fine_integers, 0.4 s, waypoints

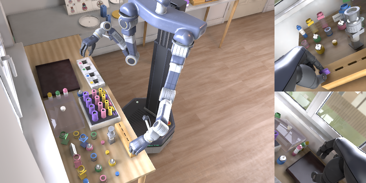R 347 -349 237, 43 -4 -90, 90 -9 43, 42, tips 15 18 124, 24 75 126, 6 75 125, -10 40 66, -22 39 60. L 609 307 69, 0 -19 -98, -94 33 -6, 0, tips 15 -36 124, 16 -55 125, 7 -43 74, -10 -41 66, -21 -39 59. Base. Camera 1263 762 1442, -55 -39 -74, -64 77 7
34658,-34914,23710,20629,18676,4334,4178,1510,1837,12414,2400,7494,12553,576,7535,12522,-988,4027,6591,-2157,3896,5987,60931,30729,6885,17415,-24720,2356,0,1513,-3587,12415,1631,-5462,12532,656,-4340,7403,-956,-4064,6600,-2144,-3883,5939,0,0,0

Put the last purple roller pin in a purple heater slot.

34688,-34892,23716,20632,18676,4342,4163,1523,1814,12415,2393,7473,12556,573,7542,12519,-989,4028,6606,-2131,3899,5991,60931,30729,8885,17302,-24797,2360,0,1603,-4736,12037,1831,-4462,12132,658,-4348,6874,-950,-4059,6074,-1988,-3886,5420,3,-66,3
